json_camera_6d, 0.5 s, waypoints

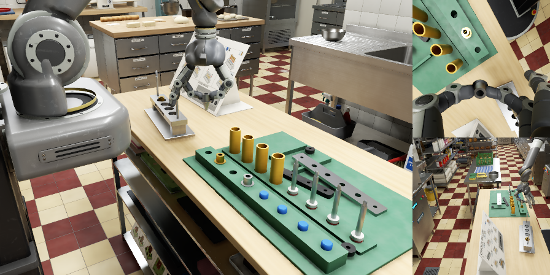R -2 -116 1046, 0 90 43, -99 -5 10, 17, tips 0 -23 157, 30 94 176, 0 17 159, -30 94 176. Base. Camera 1375, 0 -90 -44
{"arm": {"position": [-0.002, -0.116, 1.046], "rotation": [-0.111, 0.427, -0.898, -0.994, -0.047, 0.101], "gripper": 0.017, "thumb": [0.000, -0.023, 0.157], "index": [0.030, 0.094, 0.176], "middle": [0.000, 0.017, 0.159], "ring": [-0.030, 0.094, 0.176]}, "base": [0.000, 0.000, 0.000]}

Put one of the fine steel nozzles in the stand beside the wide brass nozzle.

{"arm": {"position": [-0.088, -0.205, 1.199], "rotation": [0.021, 0.432, -0.902, -1.000, 0.008, -0.020], "gripper": 0.002, "thumb": [0.000, -0.017, 0.154], "index": [0.030, 0.094, 0.176], "middle": [0.000, 0.007, 0.154], "ring": [-0.030, 0.094, 0.176]}, "base": [0.000, 0.000, 0.001]}
